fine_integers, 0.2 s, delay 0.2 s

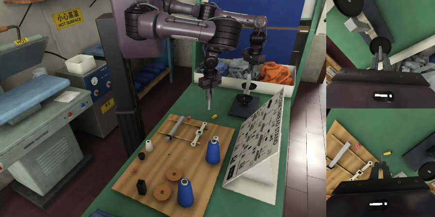R 358 -41 151, 1 0 -100, 88 48 1, 11. L 621 156 176, -2 -7 -100, -50 87 -5, 11. Base. Camera 236 -1002 756, -11 81 -57, 99 7 -9
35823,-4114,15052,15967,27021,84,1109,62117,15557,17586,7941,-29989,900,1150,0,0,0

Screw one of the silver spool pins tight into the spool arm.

35808,-4089,15074,15967,27023,85,0,62109,15509,17621,-3991,-30998,1159,28,-5,-3,0
